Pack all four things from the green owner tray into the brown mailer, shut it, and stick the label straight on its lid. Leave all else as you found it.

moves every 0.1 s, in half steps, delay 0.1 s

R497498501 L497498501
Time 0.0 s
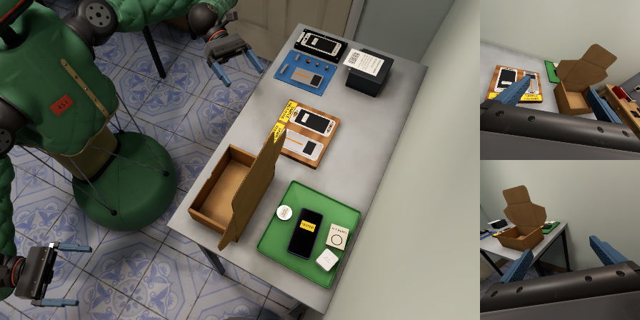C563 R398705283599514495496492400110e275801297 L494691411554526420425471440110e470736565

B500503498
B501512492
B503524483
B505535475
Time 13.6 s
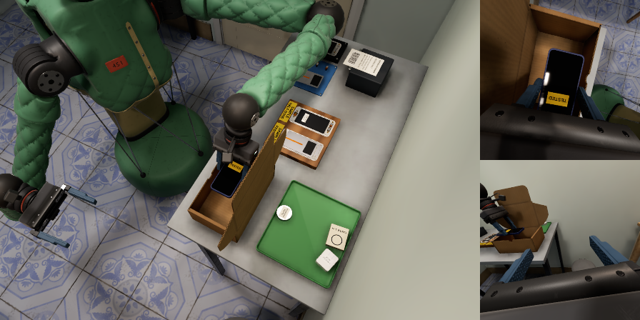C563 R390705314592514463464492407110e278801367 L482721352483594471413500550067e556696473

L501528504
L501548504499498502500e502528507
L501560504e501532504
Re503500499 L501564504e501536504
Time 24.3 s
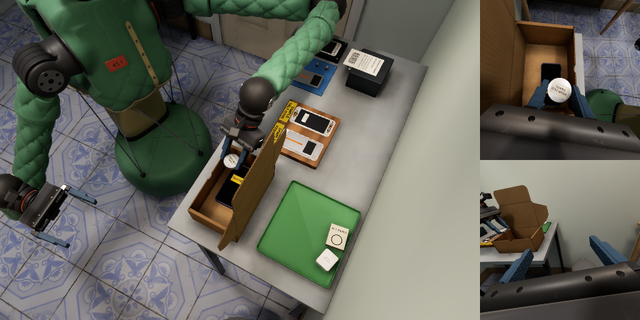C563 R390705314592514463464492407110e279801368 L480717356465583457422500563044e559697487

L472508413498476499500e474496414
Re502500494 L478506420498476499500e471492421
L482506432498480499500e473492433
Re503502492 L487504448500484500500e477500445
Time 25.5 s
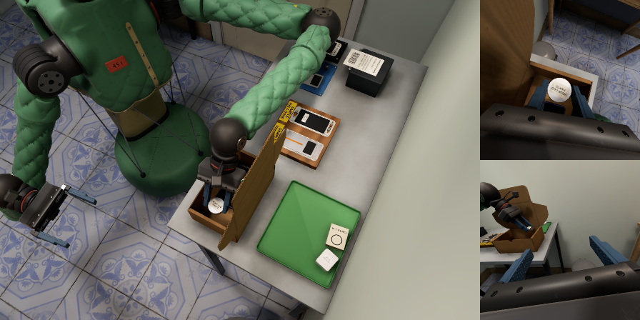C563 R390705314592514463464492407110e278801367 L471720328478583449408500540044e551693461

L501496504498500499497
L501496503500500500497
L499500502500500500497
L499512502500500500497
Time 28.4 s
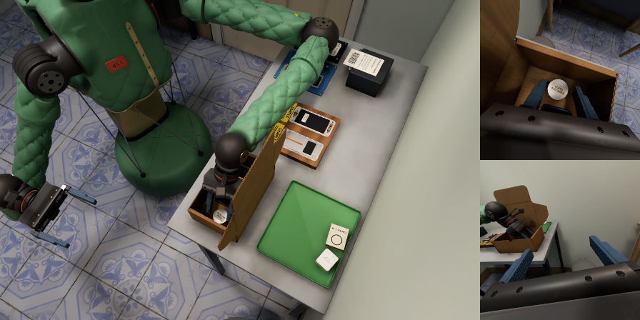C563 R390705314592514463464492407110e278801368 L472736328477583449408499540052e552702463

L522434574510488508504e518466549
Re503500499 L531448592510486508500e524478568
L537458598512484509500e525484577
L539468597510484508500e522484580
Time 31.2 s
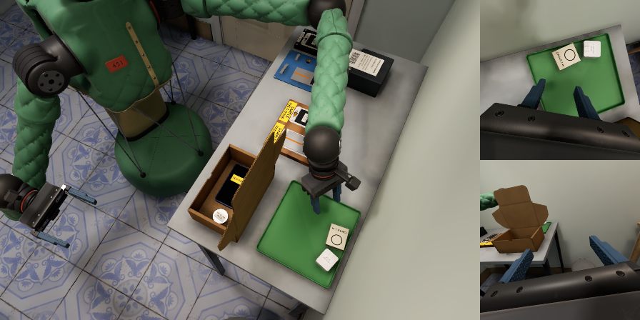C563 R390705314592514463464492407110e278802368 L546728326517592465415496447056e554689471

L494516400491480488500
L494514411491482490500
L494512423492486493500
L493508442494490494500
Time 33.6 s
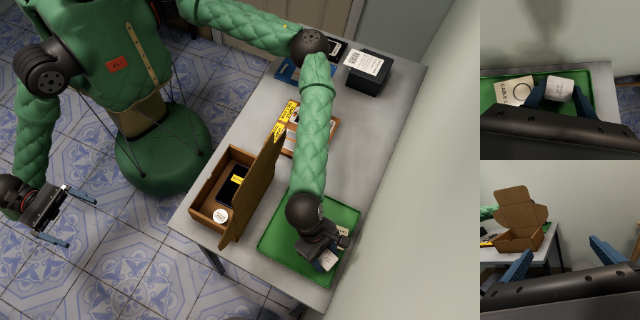C563 R390705314592514463464492407110e278801367 L545744295534586463427500432052e540695442

L499496504500500500496
hold
hold
hold
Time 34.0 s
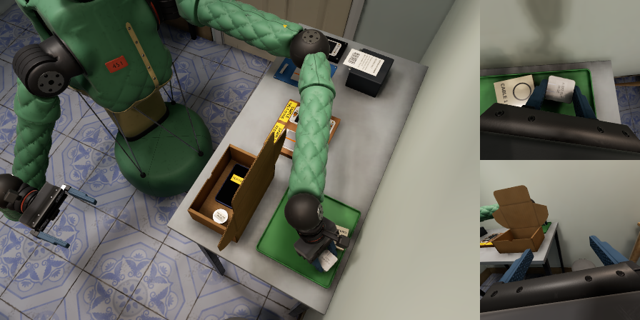C563 R390705314592514463464492407110e278801367 L545744295534586463427500432048e540695442

hold
L499478502
L501462504
L505452521
L510452542498498499500
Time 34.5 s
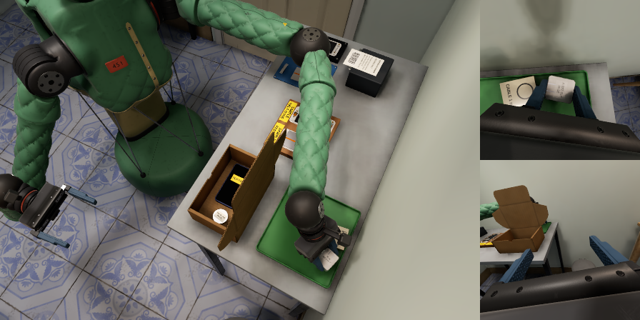C563 R390705314592514463464492407110e278801367 L545740296534586463427500432048e540693442

L519456566
L522464587499496502500e536482566
L523468600e539486576
L522468604502496501500e536492577
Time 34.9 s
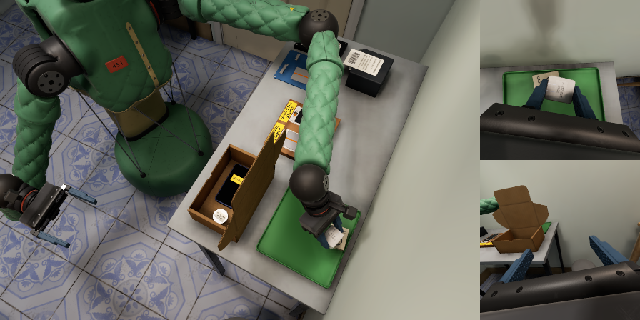C563 R390705314592514463464492407110e278801367 L550730314535586463429499430048e550688460

L520474605502496501500e534496582
L519476607502496501500e532496588
L516480608502496501500e528500587
L513480607500496500500e523498583
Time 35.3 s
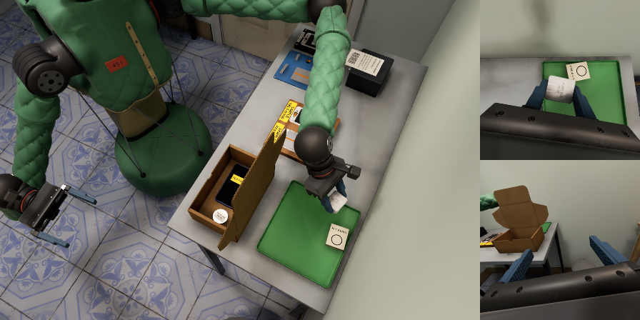C563 R390705314592514463464492407110e278801368 L553726333536586464430500428048e555686475

L508480607500496500500e520498586
L503480610502496501500e517502587
L495484607502496501500e512498583
L488484609500494500500
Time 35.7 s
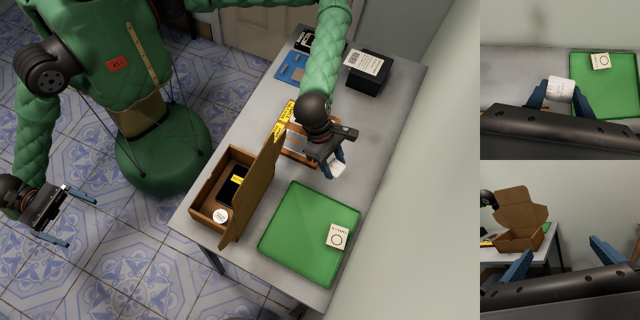C563 R390705314592514463464492407110e278802368 L554722356537586465432500426048e560685496

L476486606499494502500
L466488600501496503500
L449490594502494501500
L434490582e499496544
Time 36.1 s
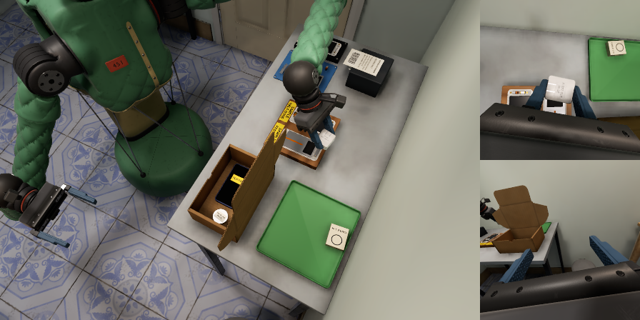C563 R390705314592514463464492407110e278802368 L548720378538586466435499424048e562685515

L416490563502494501500e500488523
L404490542502494501500e500488489
L399490515502494501500e499486455
L398490489e497480427
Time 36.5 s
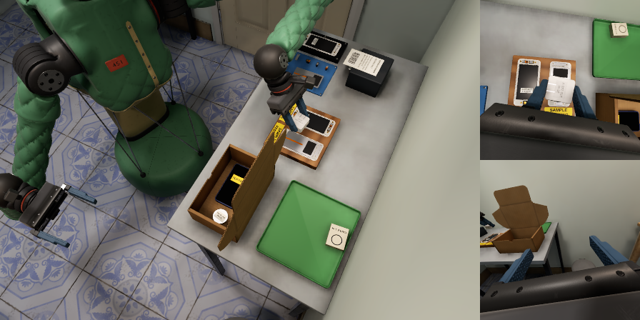C563 R390705314592514463464492407110e278802368 L530718390540586468438500421048e561683521

L398492463500496500500
L410492448500494500500
L419496435500494500500
L428498423499494502500e475484374
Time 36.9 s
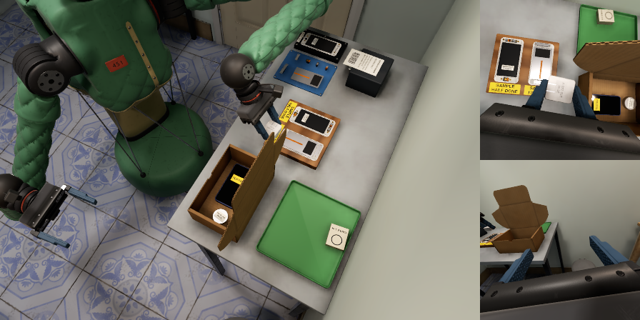C563 R390705314592514463464492407110e278802368 L510717381541586470442500419048e560679503

L437500416499494502500
L446500414498496499500
L452504410498496499500
L456504410500494500500
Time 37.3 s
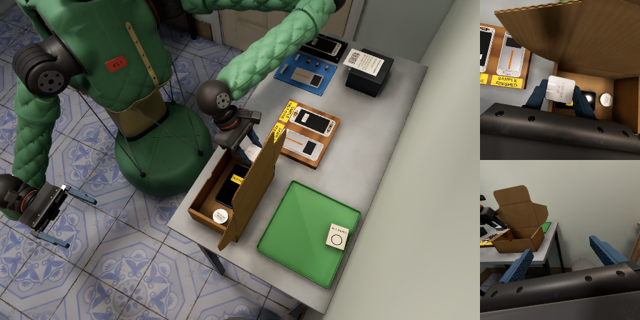C563 R390705314592514463464492407110e278801368 L496717362542586472445500416048e555676477

L461506409500494500500e456500397
L462506410498496499500e456502405
L469504416498496499500e458504417
L478504430498496499500e461504431
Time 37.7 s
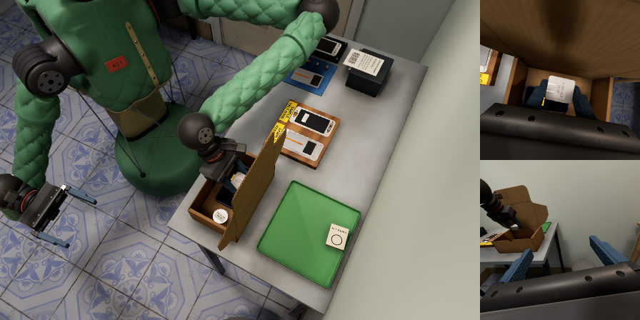C563 R390705314592514463464492407110e278801368 L488719341543586474449500414048e545675455

L484502450e472508449
L490500469497498501500e478510462
L497498486
hold
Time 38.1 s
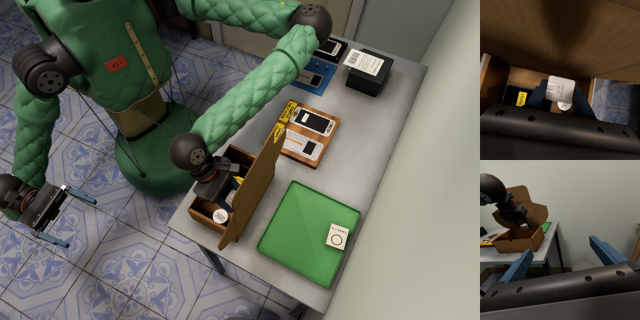C563 R390705314592514463464492407110e278801368 L485720331544586475451500413048e539675444

L499496502
hold
L499500502
L504512501499500497500
L507526498499500496500
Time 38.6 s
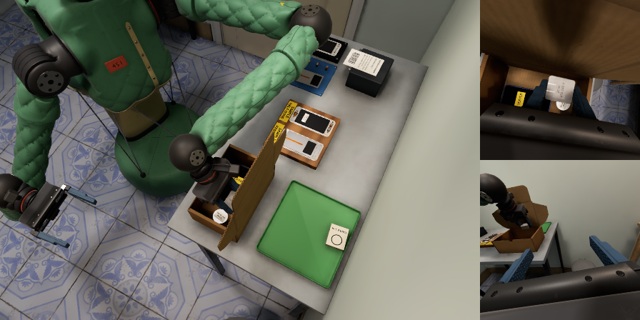C563 R390705314592514463464492407110e278801368 L485721330544586474451499413048e539676444

L511546498498500493500
L512560496496500492500
L507564498
L503560499499500497500
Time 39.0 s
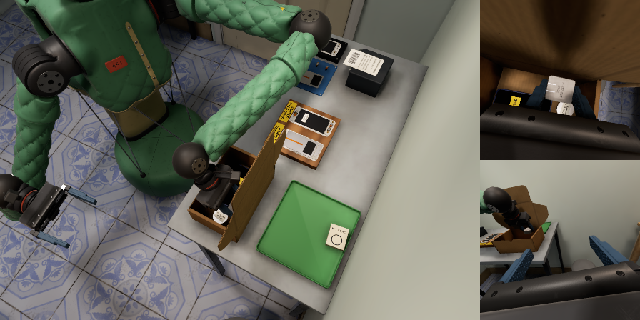C563 R390705314592514463464492407110e278801367 L487730329548584474451501413048e539680443

L501548503
L501536504
L499522502
L499512502
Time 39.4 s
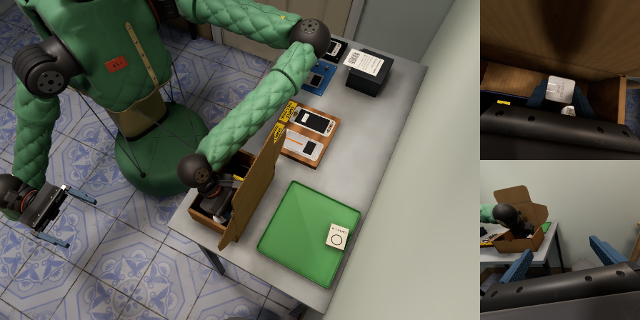C563 R390705314592514463464492407110e278801367 L487742329549583473451501413048e540686442

L499504502
hold
hold
hold
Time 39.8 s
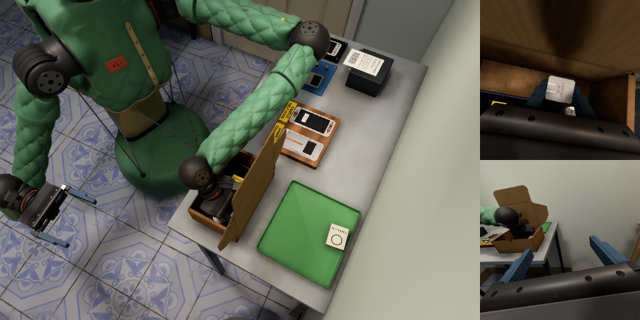C563 R390705314592514463464492407110e278801367 L487744329548583473451501413048e540687442

R501496503501494496460 L501496504500500500510
R503492503503486492460 L501494504500500500507
R505490504506478489460 L499476502e497490497
R505488504507472486460 L499456502e496476499
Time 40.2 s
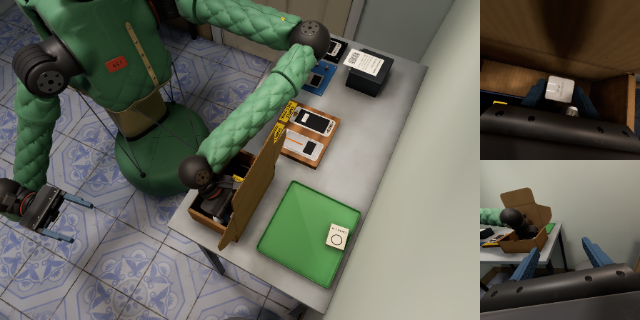C563 R391704314595511470471495405072e279802368 L487744329548583473451501413057e540687442

R505488504508470484472 L502436511500502500500
R506486502511470483500 L506430525502504501500
R506484502511470483500 L512434555501508503500
R506484500511472481500 L519442581503510503500
